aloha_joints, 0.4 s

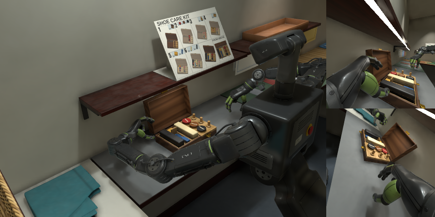R joints 88 86 -102 109 114 -41 -43, 419 -336 89, 6 8 -100, 63 77 10, 50, tips 15 14 124, 24 79 125, 7 79 125, -10 40 66, -22 38 59. L joints 54 32 -44 46 142 -76 -53, 570 155 137, -25 -84 -47, -64 51 -57, 67, tips 14 -6 124, 24 -87 125, 7 -88 125, -10 -40 66, -22 -39 60. Torso joints 392. Base. Camera -369 923 913, 65 -59 -48, -70 -72 -6
[0.939, 0.561, -0.775, 0.801, 2.478, -1.331, -0.925, 0.69, 0.014, -0.006, 0.124, 0.024, -0.087, 0.125, 0.007, -0.088, 0.125, -0.010, -0.040, 0.066, -0.022, -0.039, 0.060, 1.530, 1.498, -1.779, 1.895, 1.984, -0.716, -0.750, 0.52, 0.015, 0.014, 0.124, 0.024, 0.079, 0.125, 0.007, 0.079, 0.125, -0.010, 0.040, 0.066, -0.022, 0.038, 0.059, 0.392, 0.000, 0.000, 0.000]

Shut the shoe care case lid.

[0.903, 0.485, -0.600, 0.679, 2.436, -1.345, -0.714, 0.69, 0.014, -0.005, 0.124, 0.024, -0.088, 0.125, 0.007, -0.088, 0.125, -0.010, -0.040, 0.066, -0.021, -0.039, 0.060, 1.530, 1.498, -1.779, 1.895, 1.984, -0.716, -0.750, 0.53, 0.015, 0.014, 0.124, 0.024, 0.080, 0.125, 0.007, 0.079, 0.125, -0.010, 0.040, 0.066, -0.021, 0.038, 0.059, 0.392, 0.000, 0.000, 0.000]
